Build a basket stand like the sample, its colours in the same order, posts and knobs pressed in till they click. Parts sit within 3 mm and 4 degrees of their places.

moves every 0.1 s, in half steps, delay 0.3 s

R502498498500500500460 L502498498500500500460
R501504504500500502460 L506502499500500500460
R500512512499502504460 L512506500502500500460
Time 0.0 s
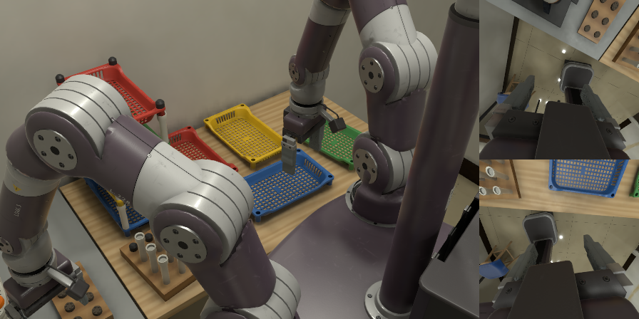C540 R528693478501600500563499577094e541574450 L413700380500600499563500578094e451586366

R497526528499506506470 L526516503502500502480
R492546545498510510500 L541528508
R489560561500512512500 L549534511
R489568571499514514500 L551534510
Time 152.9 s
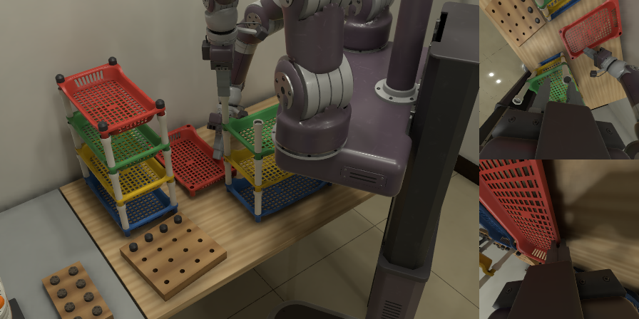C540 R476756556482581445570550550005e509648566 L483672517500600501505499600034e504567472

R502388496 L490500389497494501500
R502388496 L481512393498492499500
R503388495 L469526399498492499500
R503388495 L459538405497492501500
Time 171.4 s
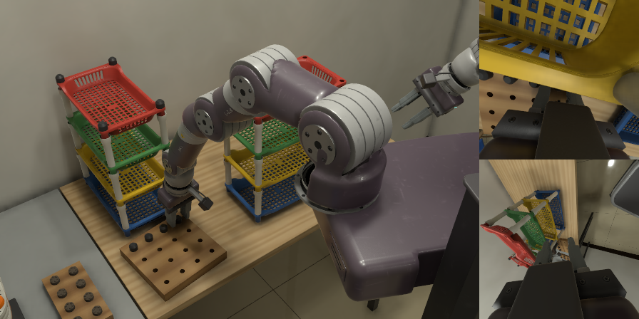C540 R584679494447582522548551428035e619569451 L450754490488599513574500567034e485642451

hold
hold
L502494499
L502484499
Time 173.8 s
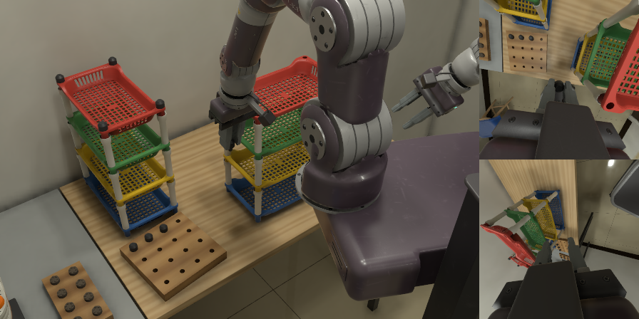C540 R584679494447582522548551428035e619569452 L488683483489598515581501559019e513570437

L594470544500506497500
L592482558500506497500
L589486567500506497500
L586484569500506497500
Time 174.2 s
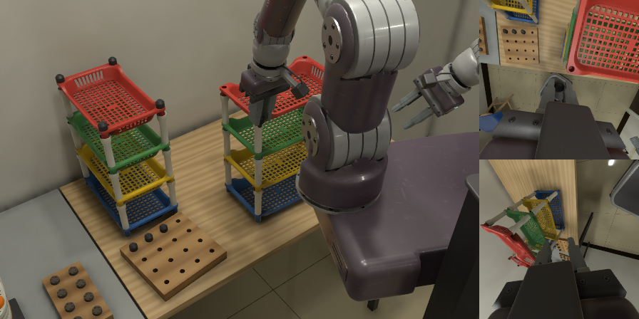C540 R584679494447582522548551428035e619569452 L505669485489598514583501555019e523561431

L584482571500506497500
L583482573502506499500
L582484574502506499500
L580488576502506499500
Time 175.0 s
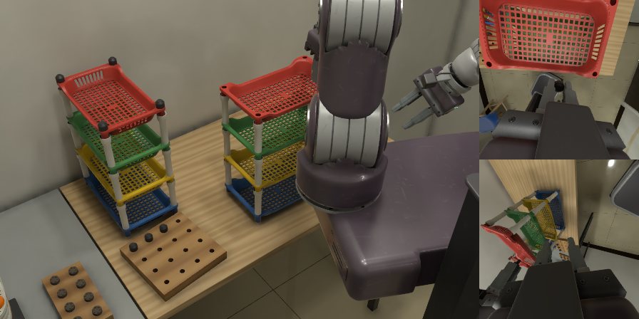C540 R584679494447582522548551428035e619569451 L540663515491599514587501549019e538568449

L528510529
L512504514502502499500
hold
hold
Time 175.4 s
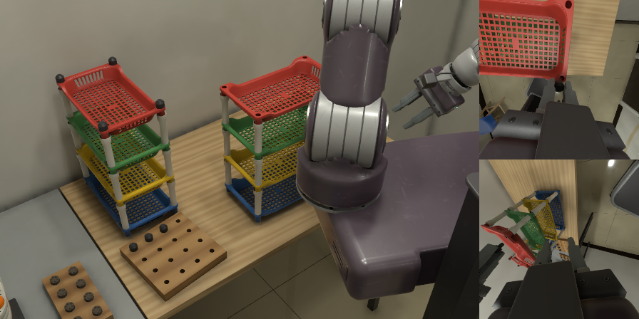C540 R584679494447582522548551428035e619569451 L553665528491599514588501547019e544577459

hold
hold
hold
hold
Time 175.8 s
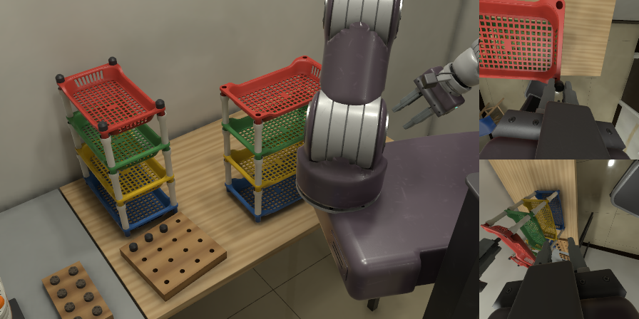C540 R584679494447582522548551428035e619569451 L554666530492598515589500546019e545579461

hold
hold
L498498497
L496498498
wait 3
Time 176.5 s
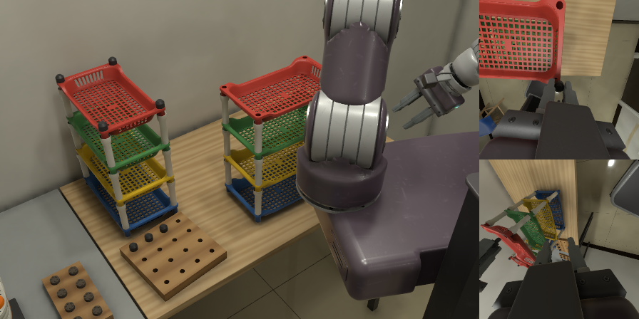C540 R584679494447582522548551428035e619569451 L554666530492599515589500546019e545579461

L499498496
hold
hold
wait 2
L495504493
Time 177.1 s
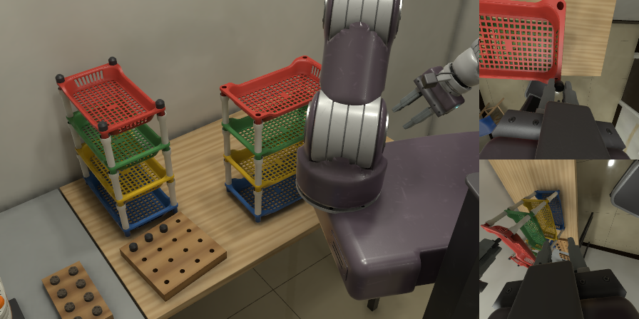C540 R584679494447582522548551428035e619569451 L554666530492599515589500546019e545578461

L491512491
L493516493
L498520497
L500522497
L500522497
L499520496
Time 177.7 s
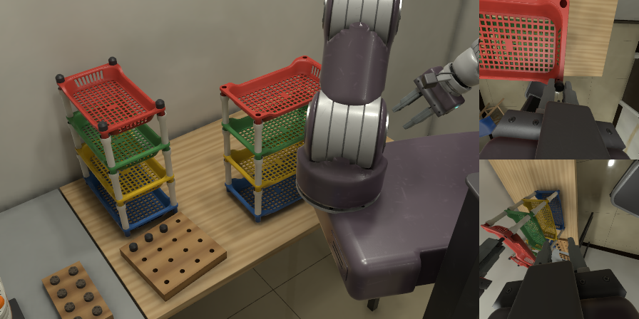C540 R584679494447582522548551428035e619569451 L553668530492599515589500546019e545579461

L497518492
L496524491
L496530491
L493530490
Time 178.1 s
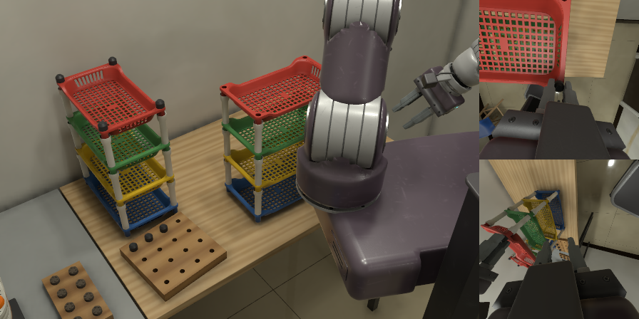C540 R584679494447582522548551428035e619569451 L553673530492598515589500546019e545581462

L494530492
hold
L494526492
L494524492
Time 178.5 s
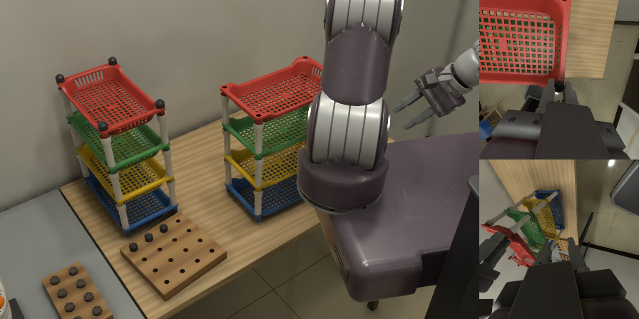C540 R585679493447582522548551428035e619569452 L553673529492598517589499546019e545581461

L498512494
L499502496497500500515
L499498498497500500500
hold
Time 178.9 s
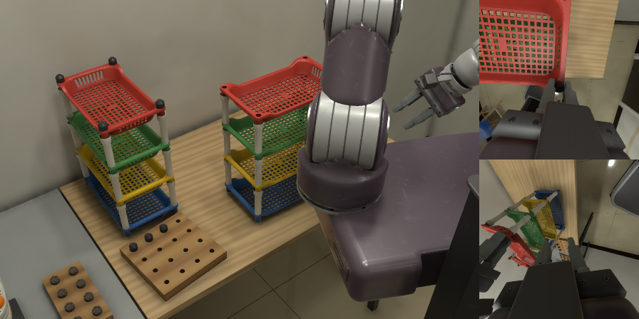C540 R585679493447582522548551428035e619569452 L553674529492598517589499546019e545581461

hold
L501494494
L501484494
L500474493
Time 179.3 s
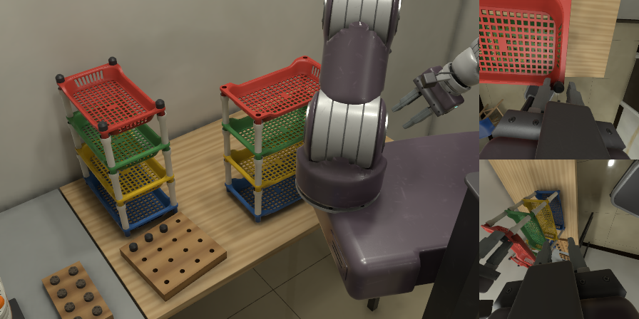C540 R584679494447582522548551428035e619569451 L553674529492598515589500546034e545582462

L490470490
L475470481
L448470471
L425472460502500499500
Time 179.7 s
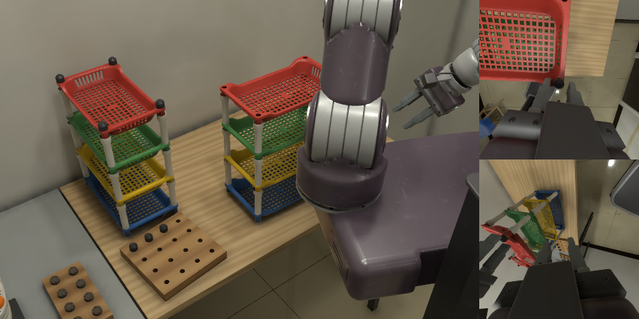C540 R584679494447582522548551428035e619569451 L553670528492598516589500546034e545579461

L407476455504500499500
L401480453
L399486454503500500500
L397492455503502500500
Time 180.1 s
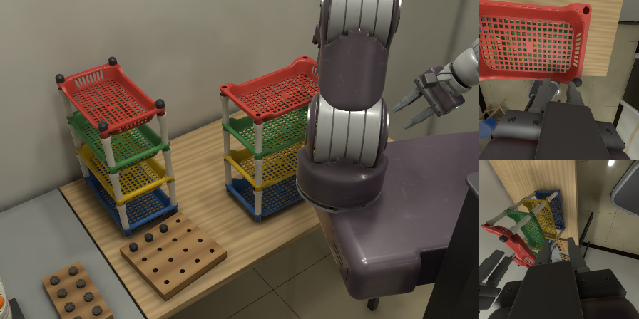C540 R584679494447582522548551428035e619569451 L541664522493598517589499546034e539572455

L397500455503502500500
L397506455503500500500
L397514455504500502500
L398520457504502502500
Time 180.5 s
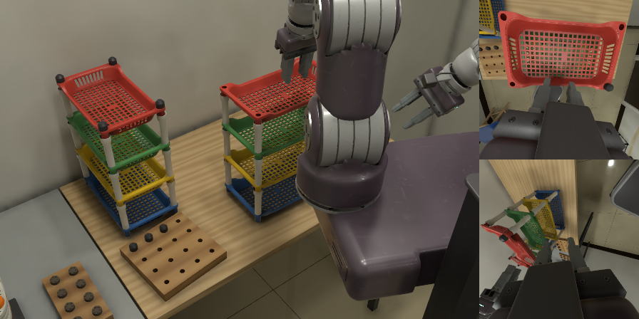C540 R584679494447582522548551428035e619569451 L520662512494598520590497544034e529565446

L398524457504502502500
L400528458
L405540459504500502500
L412552462
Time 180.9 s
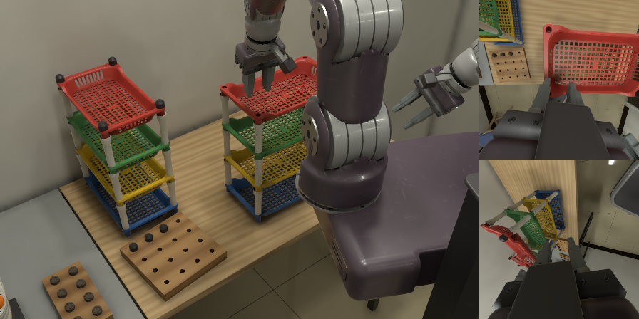C540 R584679494447582522548551428035e619569451 L498666503495597523590495543034e519563441

L421568465502502503500
L429578469503502505500
L436586472
L443590474503500505500
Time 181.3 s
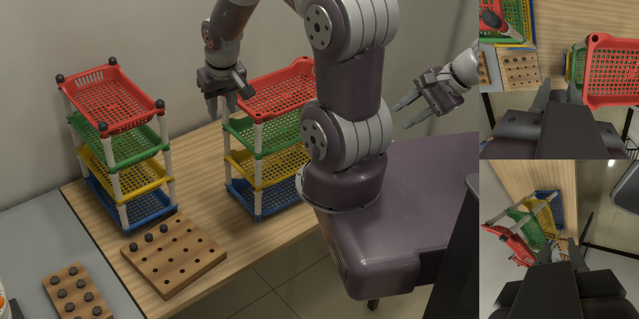C540 R584679494447582522548551428035e619569451 L479675495495597525590494543034e509568440

L447592476503502505500
L451590479503502505500
L453592479503500505500
L456596479503500505500
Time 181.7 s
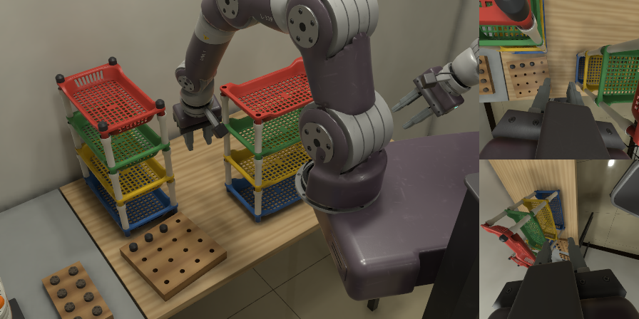C540 R584679494447582522548551428035e619569451 L465696489493596527591495541034e496585442

L456598479503502505500
L456598482502502506500
Re498492514 L458600483502502506500
L461600483505502507500
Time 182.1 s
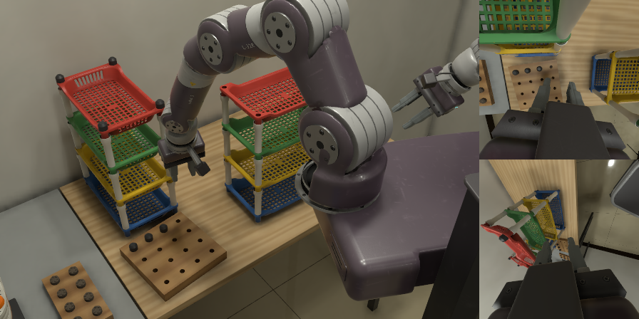C540 R584679494447582522548551428035e619569451 L456714486492595529592496540034e491600441

L464594484
L467584484503500505500
L476562487502500506500
L487540492
